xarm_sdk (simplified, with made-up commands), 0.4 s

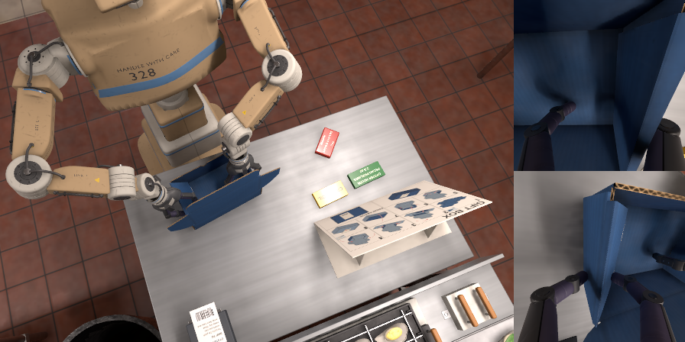R 437 -130 872, 24 34 -91, -6 94 34, 32, tips 0 -25 145, 0 24 145. L 434 76 838, 24 -3 -97, -1 100 -3, 71, tips 0 44 146, 0 -44 146. Base. Camera 777 -82 2081, -27 16 -95, 48 88 1
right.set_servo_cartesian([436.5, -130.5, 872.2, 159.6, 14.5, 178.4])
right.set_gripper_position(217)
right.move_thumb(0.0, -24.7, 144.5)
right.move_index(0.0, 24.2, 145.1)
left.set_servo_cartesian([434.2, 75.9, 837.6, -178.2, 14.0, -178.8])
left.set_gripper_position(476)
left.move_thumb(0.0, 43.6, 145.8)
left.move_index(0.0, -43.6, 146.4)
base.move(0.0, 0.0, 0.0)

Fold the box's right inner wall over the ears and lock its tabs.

right.set_servo_cartesian([435.7, -134.4, 864.5, 168.1, 28.5, 177.9])
right.set_gripper_position(51)
right.move_thumb(0.0, -16.3, 143.4)
right.move_index(0.0, 12.1, 142.8)
left.set_servo_cartesian([433.6, 76.3, 827.3, -180.2, 13.9, -179.0])
left.set_gripper_position(575)
left.move_thumb(0.0, 42.8, 145.5)
left.move_index(0.0, -57.6, 148.3)
base.move(0.0, -0.1, 0.0)
